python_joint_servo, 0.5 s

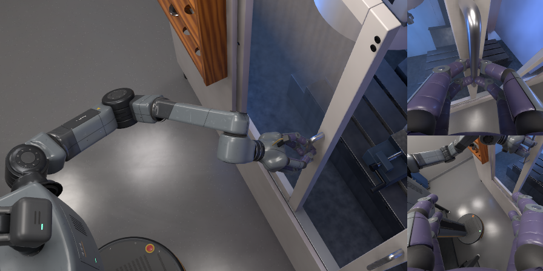R joints -43 68 71 120 -45 92 -124, 387 -287 1496, 18 77 -61, 89 -39 -24, 151, tips 22 -87 176, 22 87 176, -22 87 176, -22 -87 176. L joints 63 25 -51 92 -148 66 -56, 809 -45 1342, 81 -25 -53, -30 -95 -1, 0, tips 23 3 174, 22 -5 174, -22 -13 173, -22 8 173. Torso joints 873. Camera 380 -384 2626, 13 38 -91, 89 -44 -6
right.servo_j([-0.743, 1.190, 1.242, 2.099, -0.782, 1.600, -2.172])
right.gripper.move(0.151)
right.move_thumb(0.022, -0.087, 0.176)
right.move_index(0.022, 0.087, 0.176)
right.move_middle(-0.022, 0.087, 0.176)
right.move_ring(-0.022, -0.087, 0.176)
left.servo_j([1.098, 0.436, -0.893, 1.607, -2.590, 1.159, -0.971])
left.gripper.move(0.000)
left.move_thumb(0.023, 0.003, 0.174)
left.move_index(0.022, -0.005, 0.174)
left.move_middle(-0.022, -0.013, 0.173)
left.move_ring(-0.022, 0.008, 0.173)
torso.move(0.873)

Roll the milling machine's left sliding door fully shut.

right.servo_j([-0.743, 1.186, 1.241, 2.095, -0.782, 1.604, -2.176])
left.servo_j([1.089, 0.422, -0.902, 1.611, -2.623, 1.120, -0.951])
left.move_thumb(0.022, -0.016, 0.162)
left.move_index(0.022, 0.026, 0.154)
left.move_middle(-0.022, 0.021, 0.156)
left.move_ring(-0.022, -0.021, 0.156)
